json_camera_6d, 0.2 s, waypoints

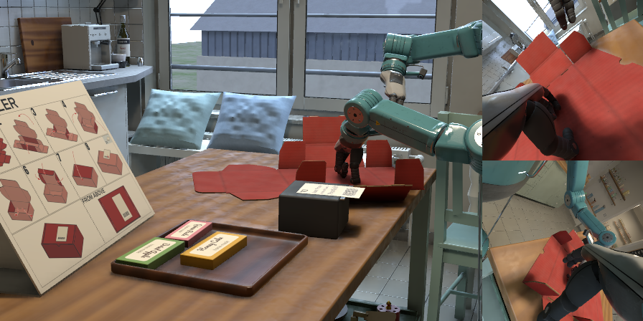R 373 -91 1800, -24 94 22, -7 21 -97, 96, tips 15 -12 123, 21 106 124, 4 106 126. L 254 53 1674, -2 98 22, 24 21 -95, 26, tips 16 -18 106, 16 -76 107, 6 -43 74. Base. Camera 1253, 0 -98 -21
{"right": {"position": [0.373, -0.091, 1.800], "rotation": [0.967, 0.254, -0.017, -0.073, 0.213, -0.974], "gripper": 0.096, "thumb": [0.015, -0.012, 0.123], "index": [0.021, 0.106, 0.124], "middle": [0.004, 0.106, 0.126]}, "left": {"position": [0.254, 0.053, 1.674], "rotation": [0.970, -0.038, 0.239, 0.241, 0.215, -0.946], "gripper": 0.026, "thumb": [0.016, -0.018, 0.106], "index": [0.016, -0.076, 0.107], "middle": [0.006, -0.043, 0.074]}, "base": [0.000, 0.000, 0.000]}

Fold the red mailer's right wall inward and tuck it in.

{"right": {"position": [0.371, -0.080, 1.803], "rotation": [0.968, 0.252, -0.017, -0.073, 0.213, -0.974], "gripper": 0.095, "thumb": [0.015, -0.004, 0.125], "index": [0.021, 0.100, 0.126], "middle": [0.004, 0.104, 0.126]}, "left": {"position": [0.254, 0.053, 1.673], "rotation": [0.970, -0.047, 0.239, 0.244, 0.200, -0.949], "gripper": 0.035, "thumb": [0.016, -0.016, 0.107], "index": [0.013, -0.087, 0.111], "middle": [0.006, -0.043, 0.074]}, "base": [0.000, 0.000, 0.000]}
